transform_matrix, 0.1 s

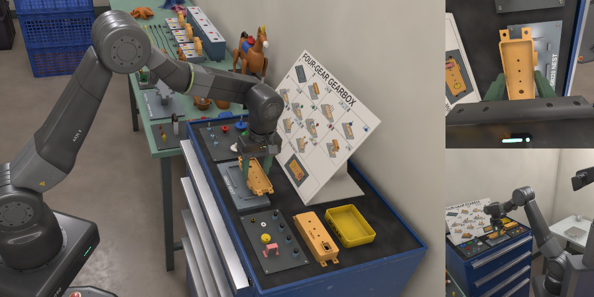R 550 354 55, 1 0 -100, -82 -58 -1, 53. Base. Camera 658 -455 771, -20 76 -62, 95 29 6
matrix: 0.577 -0.817 0.009 0.550 -0.817 -0.577 0.002 0.354 0.004 -0.008 -1.000 0.055; gripper: 0.053
base: 0.000 0.000 0.000

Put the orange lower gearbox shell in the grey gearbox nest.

matrix: 0.573 -0.819 0.002 0.527 -0.819 -0.573 0.000 0.346 0.001 -0.001 -1.000 0.054; gripper: 0.043
